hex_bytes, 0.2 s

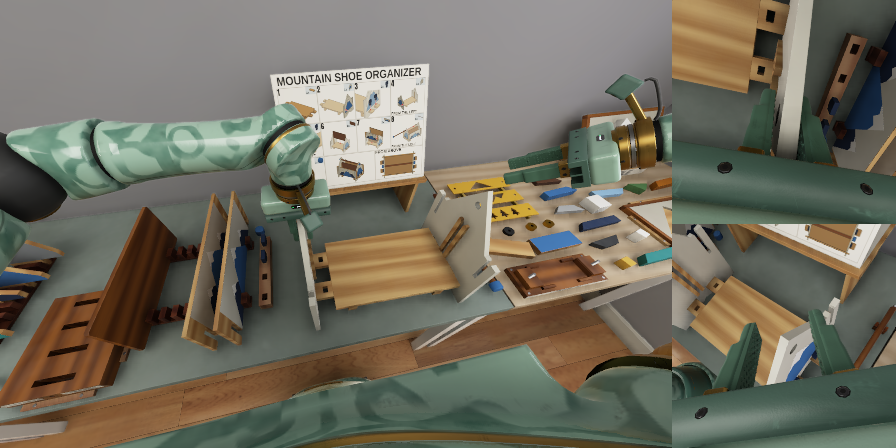R 338 268 344, -63 65 42, 56 1 83, 44. L -68 375 274, 0 100 0, -98 0 -18, 17. Base. Camera 628, 0 78 62, 100 0 0

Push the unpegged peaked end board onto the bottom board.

6C48DD7F78AF7FE76EE518068017118008018007B7800800800
